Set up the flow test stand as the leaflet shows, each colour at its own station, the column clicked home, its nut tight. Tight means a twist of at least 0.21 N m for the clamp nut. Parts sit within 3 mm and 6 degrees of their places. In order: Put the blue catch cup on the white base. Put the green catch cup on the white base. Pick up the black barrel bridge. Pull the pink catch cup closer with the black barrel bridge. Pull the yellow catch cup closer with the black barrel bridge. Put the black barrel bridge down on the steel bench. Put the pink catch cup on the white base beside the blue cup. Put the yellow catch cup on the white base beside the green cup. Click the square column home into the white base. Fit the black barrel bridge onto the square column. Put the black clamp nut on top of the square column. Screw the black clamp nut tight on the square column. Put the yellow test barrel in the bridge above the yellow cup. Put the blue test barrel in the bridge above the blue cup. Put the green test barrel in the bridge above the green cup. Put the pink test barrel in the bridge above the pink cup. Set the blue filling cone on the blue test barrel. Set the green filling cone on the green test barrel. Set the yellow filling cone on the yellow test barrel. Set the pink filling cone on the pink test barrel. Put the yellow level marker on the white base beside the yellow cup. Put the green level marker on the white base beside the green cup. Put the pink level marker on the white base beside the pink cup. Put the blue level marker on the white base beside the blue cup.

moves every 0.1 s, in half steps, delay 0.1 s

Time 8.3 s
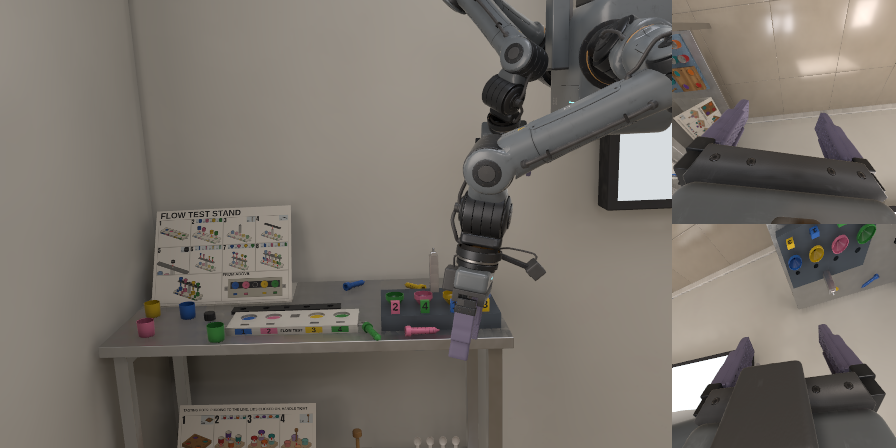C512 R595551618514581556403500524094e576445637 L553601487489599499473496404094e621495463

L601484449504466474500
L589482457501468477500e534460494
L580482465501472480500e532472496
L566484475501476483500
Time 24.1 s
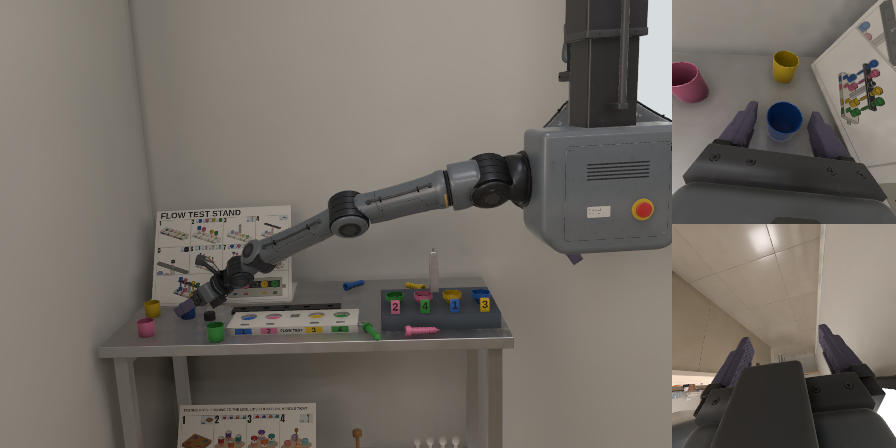C512 R653616667557581491515500599094e671511687 L385644681419553527532500595071e504574636

L500498500500500500466
hold
hold
hold
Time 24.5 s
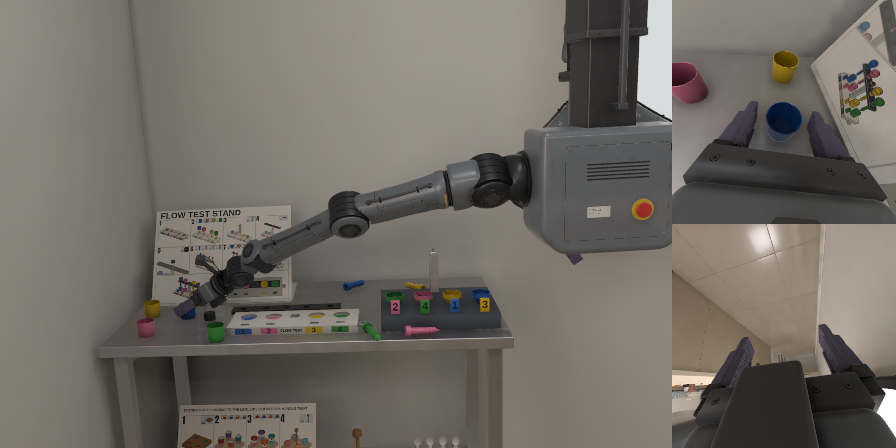C512 R653616667557581491515500599094e671511687 L385644681419553527532500595071e504574636

hold
hold
hold
hold
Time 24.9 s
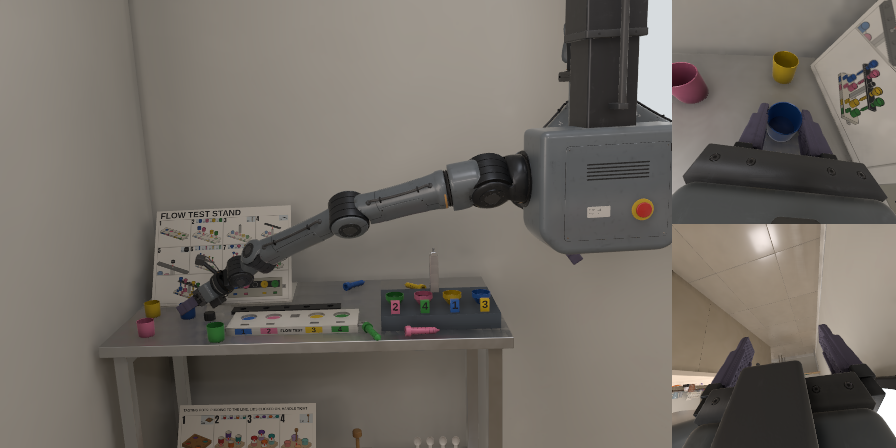C512 R653616667557581491515500599094e671511687 L385644681419553527532500595043e504574636

L500502500500500500494
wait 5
L501496498
L504488498
L510474495
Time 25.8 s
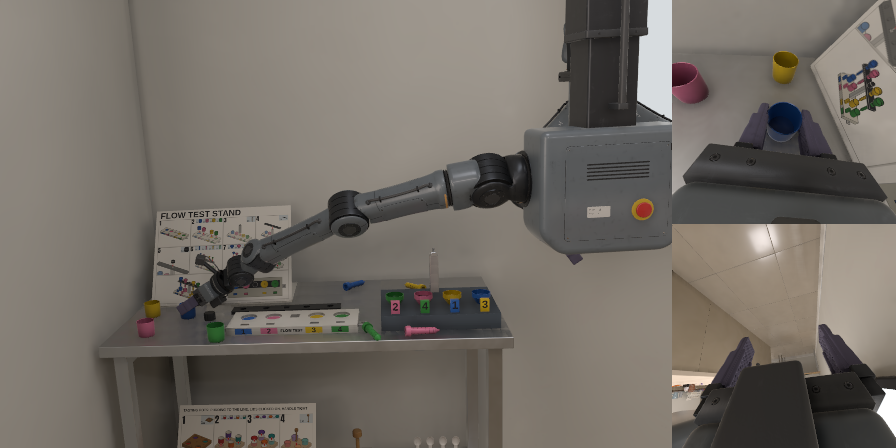C512 R654616667557581491515500599094e671511687 L385643681419553527532500595043e503572634

L522466490500498500500
L544466477500494500500
L567474468500490500500
L586486461500486500500e500430426
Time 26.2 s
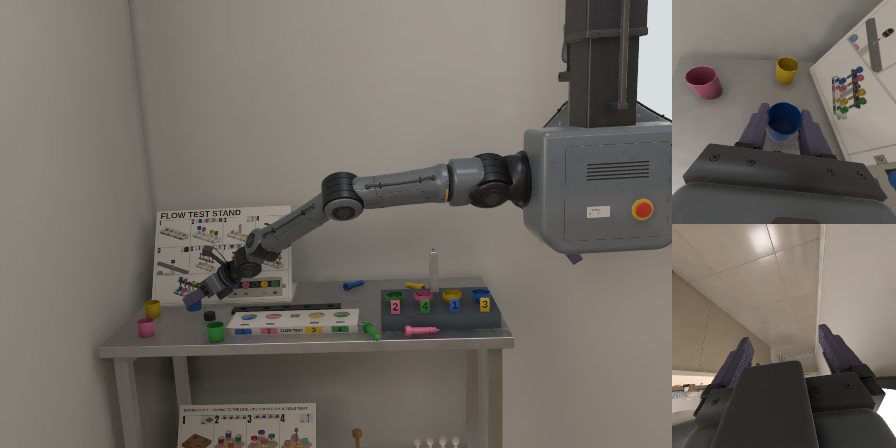C512 R653616667557581491515500599094e671511687 L395636676418552523527500596043e501556621

L596494455501484498500
L600500454501484498500
L598500452498482499500
L593502456498482499500
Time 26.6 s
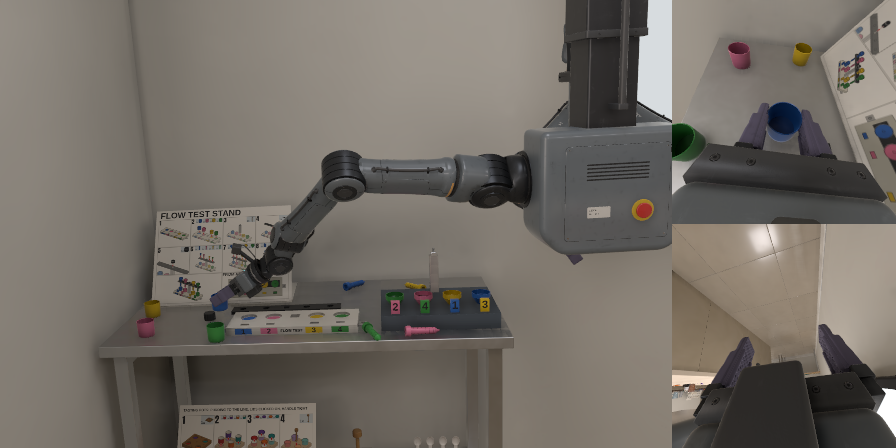C512 R653616667557581491515500599094e671511687 L416635666416553513515500599043e503544608

L586504461500484500500
L563508469500490500500
L541508480500492500500
L519506490
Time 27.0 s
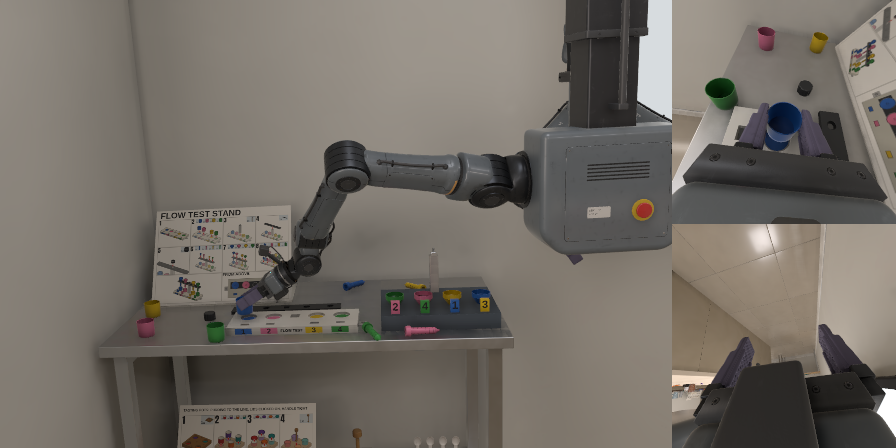C512 R653616667557581491515500599094e671511687 L431636660415553506507500600043e504541603

hold
hold
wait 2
L500504503
L500508503500500497500
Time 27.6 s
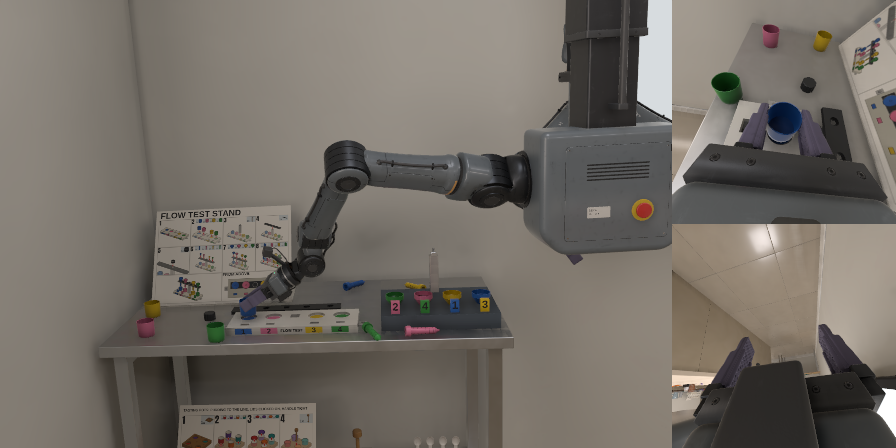C512 R653616667557581491515500599094e671511687 L431636659415553505506500600043e504541604

L500510500
L500510500
L500510500
L500510500
